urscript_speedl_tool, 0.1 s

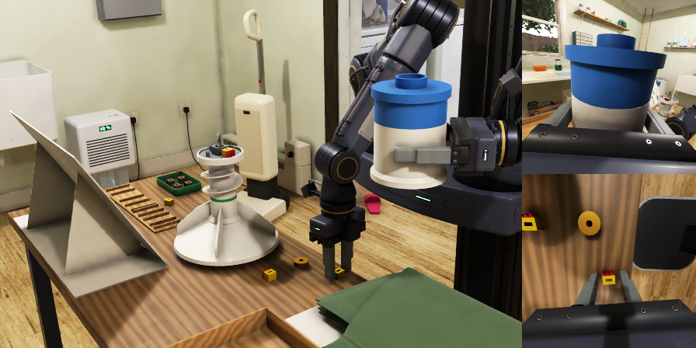R 124 597 1094, 0 100 0, 76 0 64, 36. L 188 266 851, -99 0 17, 17 0 99, 98. Base. Camera 1356, -2 34 94, 100 5 0

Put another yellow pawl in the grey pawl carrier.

speedl(in_tool([0.000, 0.000, 0.000, 0.00, 0.00, 0.00]), a=5) # right
rq_move(255) # right
speedl(in_tool([0.000, 0.000, 0.000, 0.00, 0.00, 0.00]), a=5) # left
rq_move(51) # left
set_base([0.000, 0.000, 0.00])
